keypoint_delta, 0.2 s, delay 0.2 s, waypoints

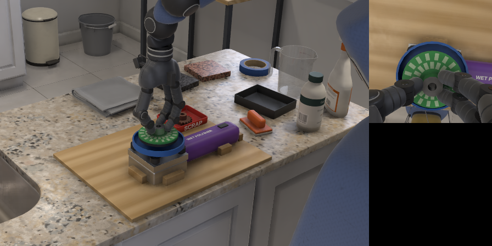R -36 722 1344, -1 100 0, 73 1 68, 20, tips 0 -22 177, 15 20 178, -15 21 178. Base. Camera 1784, 2 47 88, 100 -4 0

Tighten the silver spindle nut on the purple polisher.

R500500500506500529497500470t500511496i500494498m500491497 B500500500
